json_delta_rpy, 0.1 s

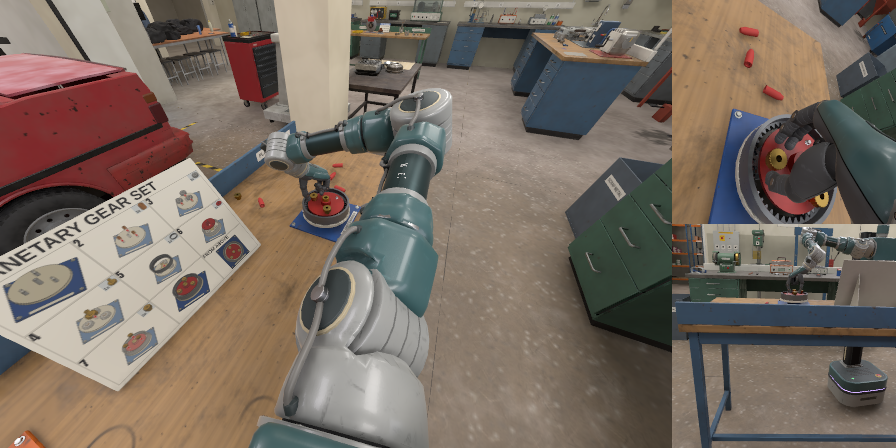R 259 -645 929, 1 0 -100, -53 -85 -1, 34, tips 15 22 125, 24 71 125, 6 71 125, -10 40 66, -21 39 60. Base. Head -78 46. Camera 67 -85 1394, 14 -68 -72, -98 -21 0

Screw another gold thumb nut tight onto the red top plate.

{}
